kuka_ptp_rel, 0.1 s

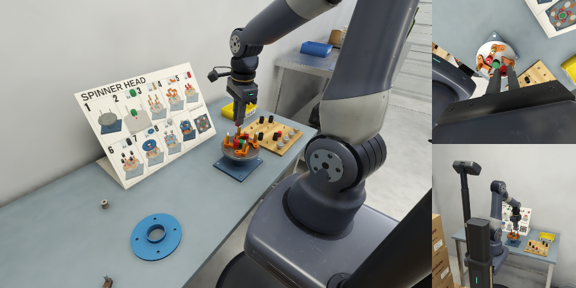R joints 15 14 110 0 56 -76, 369 -84 970, 0 0 -100, 87 -49 0, 16. Torso joints 492. Base. Camera 43 424 1314, 51 -62 -60, -76 -65 3

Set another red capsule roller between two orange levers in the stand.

PTP_REL {A1 -0.36, A2 0.49, A3 0.42, A4 -0.19, A5 -0.94, A6 0.43}
GRIP(0.0)
